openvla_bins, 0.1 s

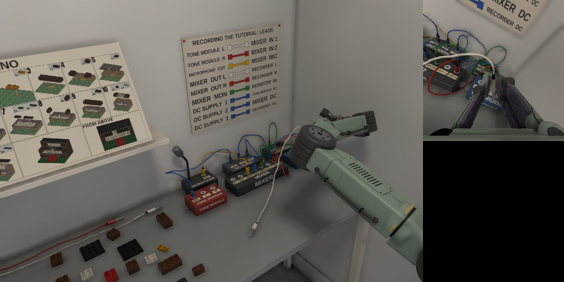R 390 -37 1244, -49 10 87, 60 -68 42, 13. Base. Camera 706, -8 -90 -43

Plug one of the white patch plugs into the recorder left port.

120 125 135 130 124 151 16 128 128 128
